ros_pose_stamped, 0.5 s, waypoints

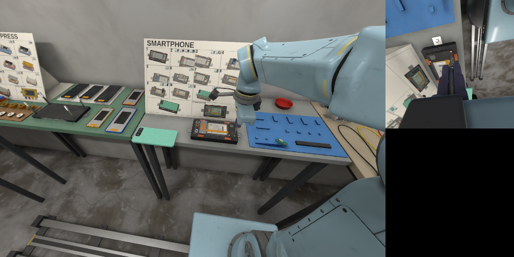R 388 94 99, 0 -1 -100, -100 -2 0, 7. Base. Head 8 46. Camera 19 196 427, 69 10 -72, 14 -99 0
pose: {position: {x: 0.3876, y: 0.0942, z: 0.0988}, orientation: {x: 0.714, y: -0.700, z: 0.005, w: 0.005}}
gripper: {position: 0.0070}
base: {forward: 0.0000, left: 0.0000, turn_left: 0.000}
head: {pan: 0.141, tilt: 0.802}

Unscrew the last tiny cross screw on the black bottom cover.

pose: {position: {x: 0.3861, y: 0.0965, z: 0.0939}, orientation: {x: 0.961, y: -0.277, z: 0.005, w: 0.005}}
gripper: {position: 0.0000}
base: {forward: 0.0000, left: -0.0001, turn_left: 0.000}
